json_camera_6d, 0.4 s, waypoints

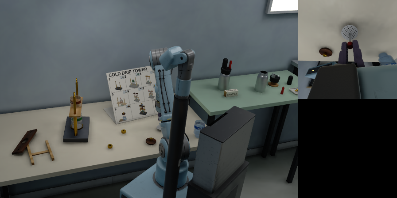R 67 112 2042, -6 87 49, 81 -24 53, 12. Base. Camera 1159, 6 -87 -49
{"arm": {"position": [0.067, 0.112, 2.042], "rotation": [-0.580, -0.428, 0.693, 0.812, -0.242, 0.531], "gripper": 0.012}, "base": [0.000, 0.000, 0.000]}

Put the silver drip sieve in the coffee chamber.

{"arm": {"position": [-0.037, 0.040, 1.985], "rotation": [-0.884, -0.267, 0.384, 0.465, -0.410, 0.785], "gripper": 0.000}, "base": [0.000, 0.000, 0.000]}
